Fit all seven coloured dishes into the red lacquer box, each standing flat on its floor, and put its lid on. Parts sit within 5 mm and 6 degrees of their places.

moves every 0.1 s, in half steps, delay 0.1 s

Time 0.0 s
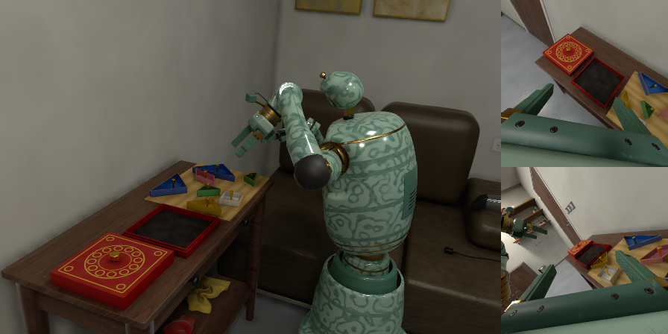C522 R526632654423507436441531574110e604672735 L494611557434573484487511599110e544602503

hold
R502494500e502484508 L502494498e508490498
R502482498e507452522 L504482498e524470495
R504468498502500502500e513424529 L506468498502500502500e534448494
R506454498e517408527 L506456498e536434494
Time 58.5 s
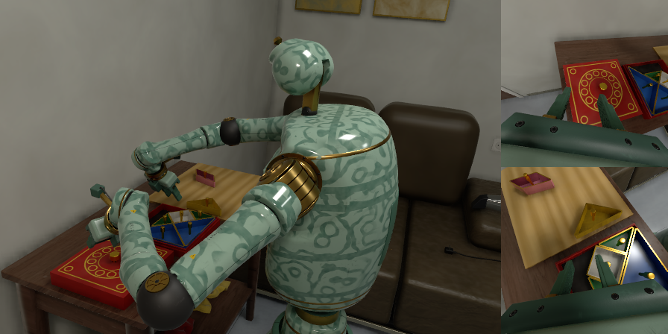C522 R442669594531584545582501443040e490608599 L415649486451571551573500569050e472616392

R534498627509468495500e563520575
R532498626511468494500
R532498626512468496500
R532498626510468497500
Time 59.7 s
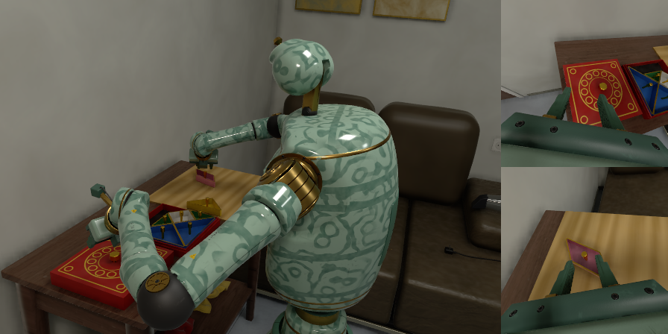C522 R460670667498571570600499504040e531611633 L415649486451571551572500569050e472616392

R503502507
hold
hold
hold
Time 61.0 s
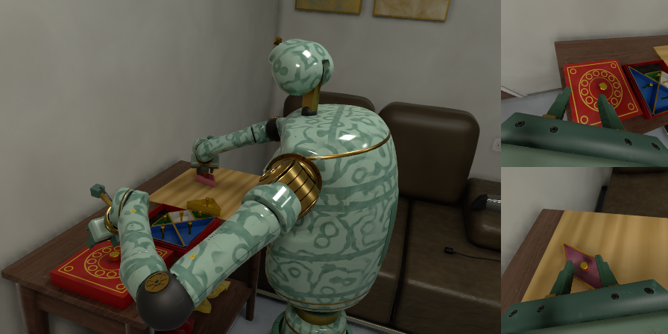C522 R460679675496571571600500506040e530614632 L415649486451571551572500569050e472616392

hold
R502500499500500500460
hold
hold
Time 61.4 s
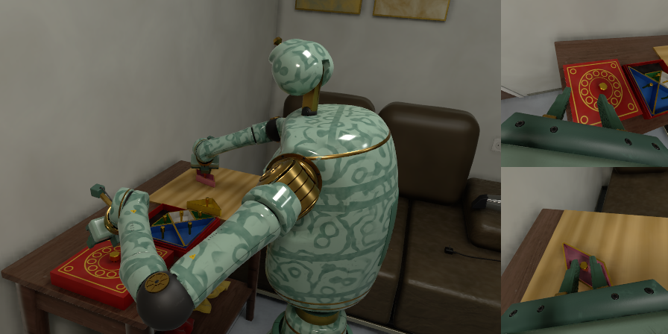C522 R460679675496571571600500506013e530614632 L415649486451571551572500569050e472616392

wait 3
R500476500
R497448497500498500500
R492424478500486500500
R482418450500472500500e529460520
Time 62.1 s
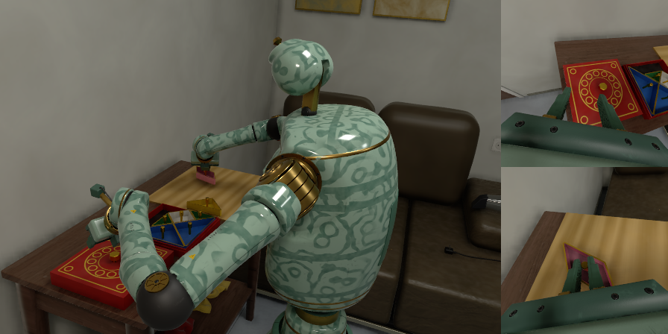C522 R460674675495571571600500507013e532612633 L415649486451571551572500569050e472616392

R470440419500456500500
R463468394500444500500
R458488382500438500500
R460496381500436500500
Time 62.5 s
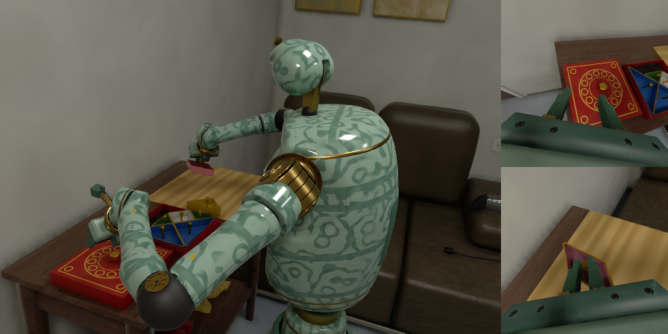C522 R454661658474571566593500537013e538606636 L415649486451571551572500569050e472616392

R460498378498434501500
R460498375497434500500
R462500374499436498500
R462500374500436500500e485500497
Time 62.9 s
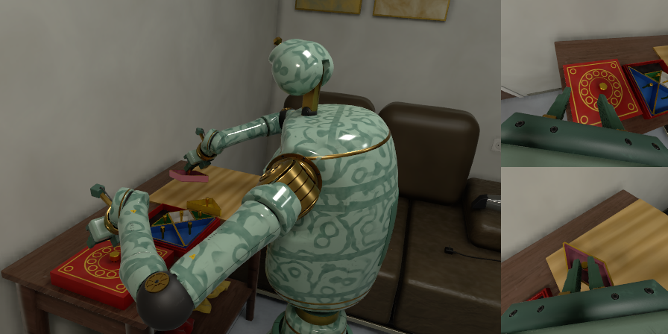C522 R446661632447571546566500575013e540607637 L415649486451571551572500569050e472616392

R465500374498434501500
R466498373498434501500
R468500372498434501500
R468500372498436501500
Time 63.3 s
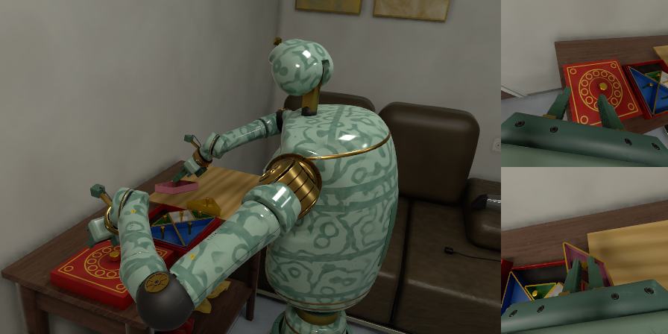C522 R438661605432571517524500597013e536608635 L415649486451571551572500569050e472616392

R472502376500438500500
R475506386500442500500
R483514421498460501500
R492520458498478501500
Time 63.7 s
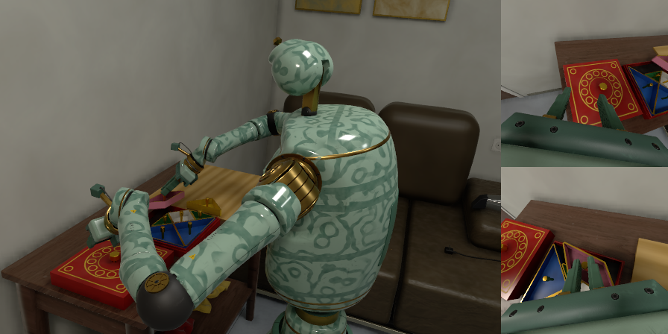C522 R432662577432571483475500597013e525609631 L415649486451571551572500569050e472616392

R498518481
R500510490500496500500
R501504494
R500502497500498500500
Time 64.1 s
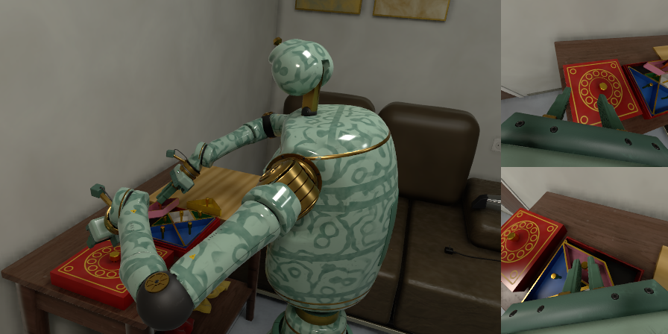C522 R431665573433571478469500595013e523610630 L415649486451571551572500569050e472616392

hold
hold
hold
R481498492
R462498485500498500500
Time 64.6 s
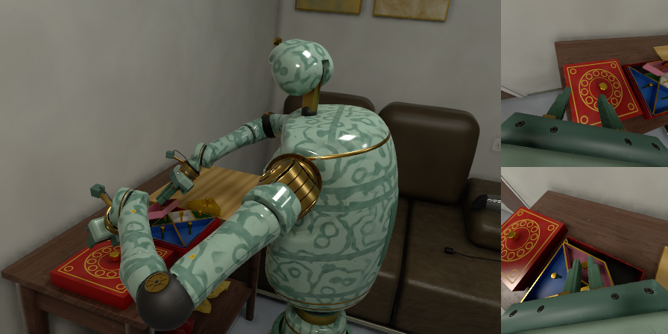C522 R431666573433571477468500595013e523610630 L415649486451571551572500569050e472616392

R456504481
R462510485
R475520492500498503500
R489526496
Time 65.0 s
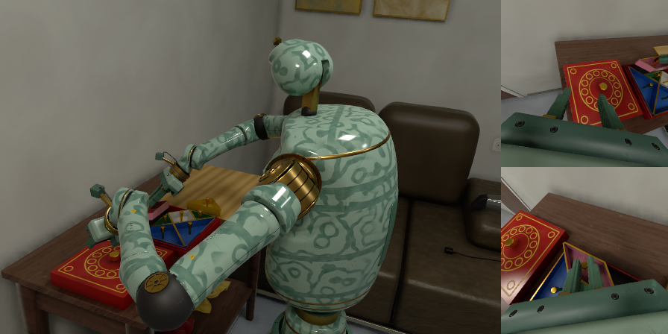C522 R422667570434571476467500594013e515612625 L415649486451571551572500569050e472616392

R499518498500500500500
hold
hold
hold
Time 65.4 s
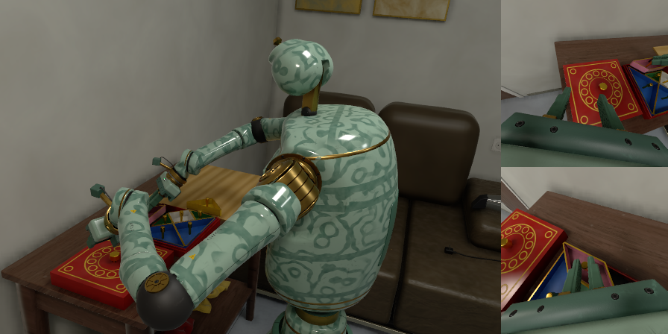C522 R421671569434571476467500594013e514613624 L415649486451571551572500569050e472616392

R501502502
R503508500
R502510499
R502510499
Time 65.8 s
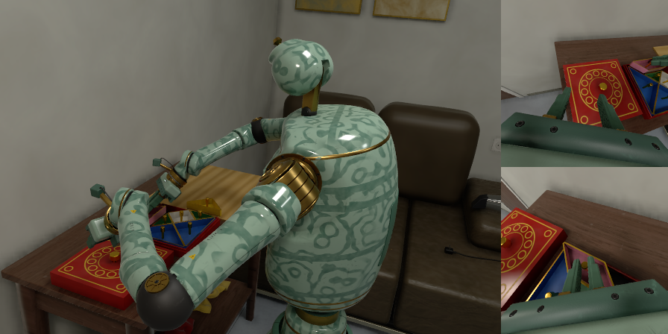C522 R421672569434571476467500594013e514614624 L415649486451571551572500569050e472616392

R502510499
R502510499
R502510499500502500500
R503510500
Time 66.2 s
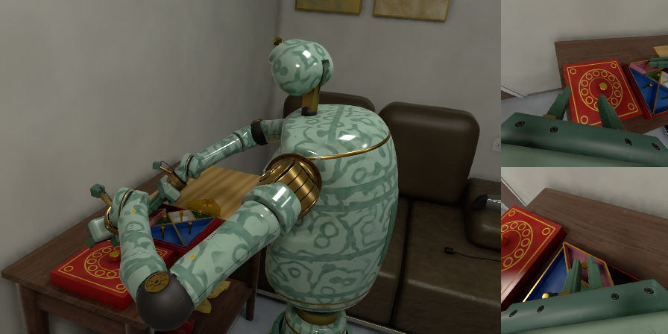C522 R421675569434571476467500594013e514615623 L415649486451571551572500569050e472616392

R503510500
R500510500
R500510500
R502508499
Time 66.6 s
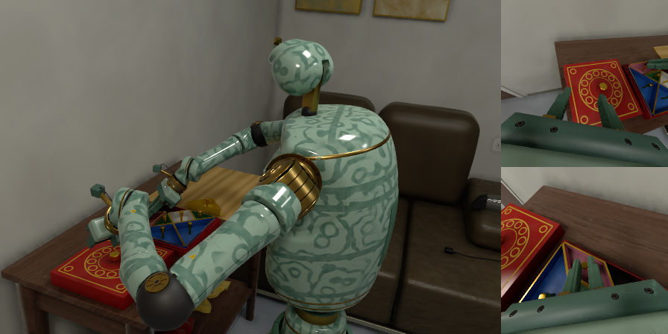C522 R421678569433571477467501595013e514617622 L415649486451571551572500569050e472616392

R502508499
R502508499
hold
hold
